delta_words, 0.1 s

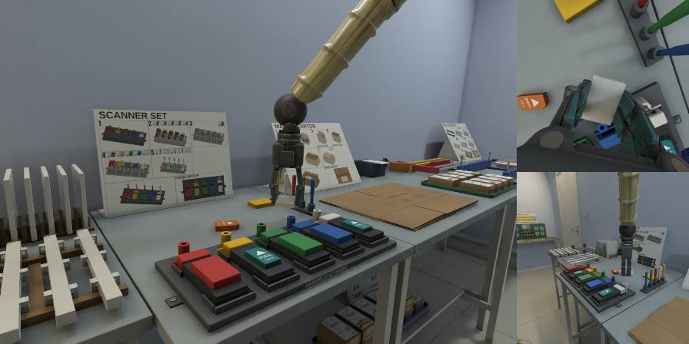R 82 219 803, -1 100 0, 99 1 -16, 49. Base. Camera 297, 0 19 98, 100 -2 0

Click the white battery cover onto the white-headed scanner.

R right 31 up 3 near 22 ccw 9 close 10
